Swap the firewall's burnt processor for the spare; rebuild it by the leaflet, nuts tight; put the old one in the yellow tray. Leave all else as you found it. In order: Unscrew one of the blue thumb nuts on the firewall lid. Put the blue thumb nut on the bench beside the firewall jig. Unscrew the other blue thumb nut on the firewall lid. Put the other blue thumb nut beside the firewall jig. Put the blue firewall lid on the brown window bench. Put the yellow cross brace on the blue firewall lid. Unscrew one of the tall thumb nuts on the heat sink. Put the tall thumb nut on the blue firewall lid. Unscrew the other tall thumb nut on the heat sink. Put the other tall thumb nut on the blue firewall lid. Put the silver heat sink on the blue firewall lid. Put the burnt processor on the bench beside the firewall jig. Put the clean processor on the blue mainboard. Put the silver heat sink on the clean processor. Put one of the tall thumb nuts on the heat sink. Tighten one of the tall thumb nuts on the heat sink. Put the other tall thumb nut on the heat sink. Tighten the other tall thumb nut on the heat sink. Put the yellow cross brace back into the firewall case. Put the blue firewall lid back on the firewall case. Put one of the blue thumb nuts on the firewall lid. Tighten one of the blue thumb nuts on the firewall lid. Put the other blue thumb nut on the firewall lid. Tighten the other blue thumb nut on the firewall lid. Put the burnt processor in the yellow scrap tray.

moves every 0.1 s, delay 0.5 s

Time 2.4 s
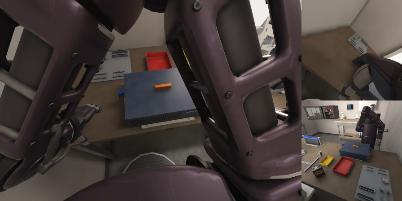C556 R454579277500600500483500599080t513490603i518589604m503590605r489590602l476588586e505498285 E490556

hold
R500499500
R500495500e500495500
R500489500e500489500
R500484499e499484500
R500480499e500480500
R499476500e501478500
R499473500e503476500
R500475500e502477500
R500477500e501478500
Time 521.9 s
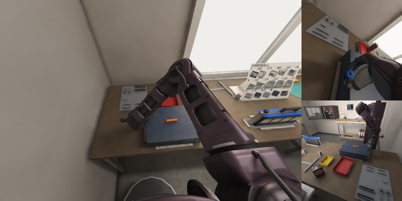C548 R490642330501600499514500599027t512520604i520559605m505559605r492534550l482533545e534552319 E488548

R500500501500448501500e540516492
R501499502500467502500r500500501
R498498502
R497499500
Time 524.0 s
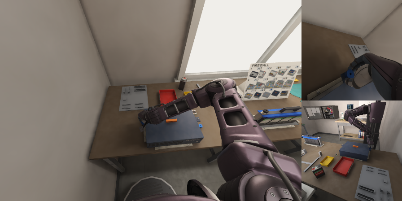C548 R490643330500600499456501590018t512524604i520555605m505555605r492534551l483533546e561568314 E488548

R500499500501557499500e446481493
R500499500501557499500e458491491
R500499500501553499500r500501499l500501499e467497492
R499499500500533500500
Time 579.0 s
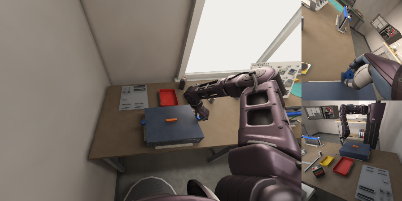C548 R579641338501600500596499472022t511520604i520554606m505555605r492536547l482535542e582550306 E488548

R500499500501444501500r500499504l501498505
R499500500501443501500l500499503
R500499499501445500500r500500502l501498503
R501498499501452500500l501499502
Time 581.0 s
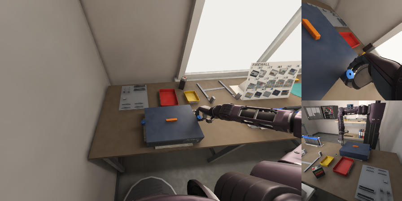C548 R578641338499600500470500596020t513521605i521555605m505555605r492534556l482532550e611556270 E488548

R499500500500535500500t502510498i500495499m500496498r500500497l501500498
R498500500501543500500t502511497i499494498m500494498l501500498
R498500500501551500500t503513497i499493498r500500498l500500498e488508522
R499500501500556500500t503514496i499492498m500493497r500500498l500500498
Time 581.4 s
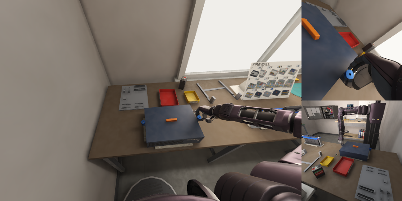C548 R578640338500600500477500597019t512522604i520554605m505554605r492534555l482533549e611556270 E488548

R498500500499557500500i499493498r500500498l500500498
R498500500499557499500r500500498e472502541
R497501500499557499500t504515496m499494498r500500498e463488548
R498500501500557499500r500501498l500501499e458476549
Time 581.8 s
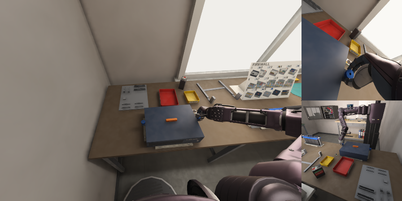C548 R578640338500600500536500593018t511523604i520554605m505553605r492534552l483533546e608558276 E488548

R499499501500557499500
R500499501500558499500
R500499501500557500500
R499499501500541500500r499501499l500501499e476495516
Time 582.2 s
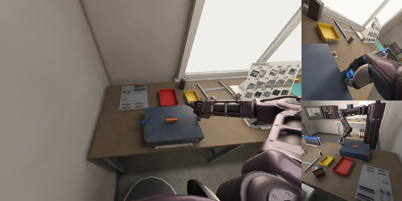C548 R578642338499600500593501537018t512523604i520554605m505553605r492534550l483533545e597559292 E488548

R499499501500519500500
hold
hold
Rt503509498i499495499m500496499
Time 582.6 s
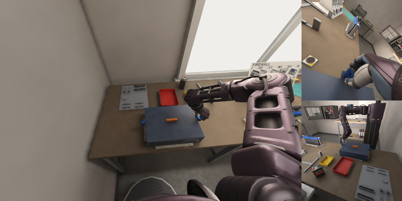C548 R578641338500600500590500457018t512523604i520554605m505553605r492535548l482534544e583553306 E488548

R500499501500496501500t501502500i500499500m500499500
R500499501500477501500t500498500i500501500m500501500
R500500501500456501500t500497500i500503500m500504500
R500500500500445500500t500497500i500504500
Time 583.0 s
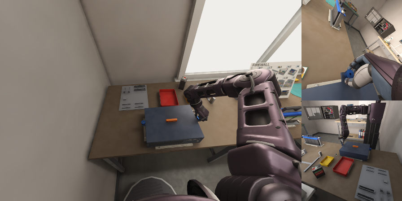C548 R578641338501600500582499443018t512523604i520554605m505553605r491535548l482535543e580553308 E488548

R499499499500443500500e529497478
R498499498500443501500m500502500r500500501l500500501e539506468
R498500499501444501500e544515459
R499500499501444501500t501500500r500500501l500499503
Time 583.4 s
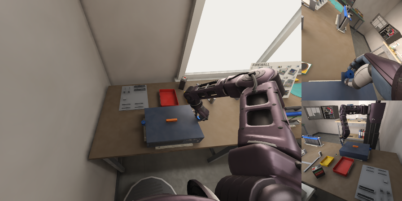C548 R578641338500600500596500471022t512521605i520556605m505556606r491535548l482535543e582551306 E488548

R500500499501444500500r500497503
R499499499501443500500m501501500r500499505
R500499499500444500500i500501500l501498503
R501499500501452500500
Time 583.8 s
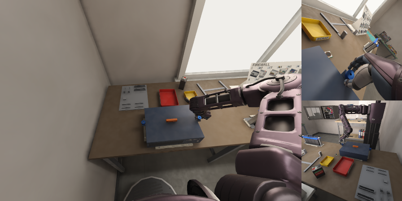C548 R578641338499600499586501551027t512519605i520559605m505559606r491535548l482535544e596552294 E488548

R501499501501461500500r500500502l501499502
R501500500500465500500l500500501
R500499501500475501500r500500502
Rr500500501l500500501
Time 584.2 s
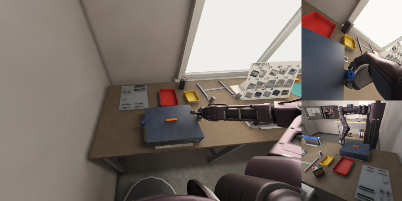C548 R577641338500600499521501598028t512519605i520559605m505560606r491534553l482533547e608554277 E488548

Rl500501501
hold
Rt500503500i500497500m500497500
Rt500505500i500494500m500494500
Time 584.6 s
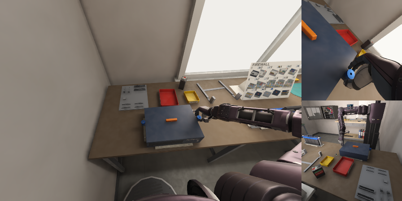C548 R578641338500600500472500596028t512519605i520560605m506560606r492534555l482532549e611556270 E488548

Rt500505500
Rt500500499i500494500m500494500
Rt500501500i500499500m500498500
Rt501507498i499497498m500497498r500500499e500503497
R499500499500501499500t501514497i499495498m499495497r500500497l501500498
